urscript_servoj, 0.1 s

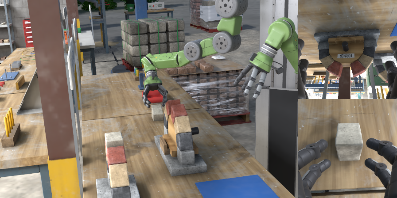R joints 95 9 53 20 151 150 77, 174 -567 71, 53 47 -70, 66 -75 0, 58, tips 18 -37 146, 18 37 147, -18 37 147, -18 -37 147. L joints -23 -27 54 111 71 -140 -58, 400 -13 249, 31 -43 -85, 81 59 0, 126, tips 19 74 147, 18 -74 147, -18 -75 147, -18 74 147. Torso joints 818. Base. Camera 1828 535 652, -79 -55 -27, -55 83 -6
servoj([1.6545, 0.1485, 0.9280, 0.3481, 2.6304, 2.6201, 1.3378]) # right
rq_move(138) # right
set_thumb([0.018, -0.037, 0.146]) # right
set_index([0.018, 0.037, 0.147]) # right
set_middle([-0.018, 0.037, 0.147]) # right
set_ring([-0.018, -0.037, 0.147]) # right
servoj([-0.3985, -0.4789, 0.9453, 1.9393, 1.2326, -2.4429, -1.0057]) # left
rq_move(0) # left
set_thumb([0.019, 0.074, 0.147]) # left
set_index([0.018, -0.074, 0.147]) # left
set_middle([-0.018, -0.075, 0.147]) # left
set_ring([-0.018, 0.074, 0.147]) # left
set_torso([0.818])
set_base([0.000, 0.000, 0.0000])

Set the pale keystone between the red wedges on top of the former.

servoj([1.6201, 0.1158, 0.8755, 0.4262, 2.6932, 2.5615, 1.4126]) # right
rq_move(137) # right
set_thumb([0.018, -0.038, 0.146]) # right
servoj([-0.3970, -0.4789, 0.9454, 1.9391, 1.2338, -2.4430, -1.0065]) # left
set_thumb([0.019, 0.075, 0.147]) # left
set_middle([-0.018, -0.074, 0.147]) # left
set_base([0.000, 0.000, 0.0002])
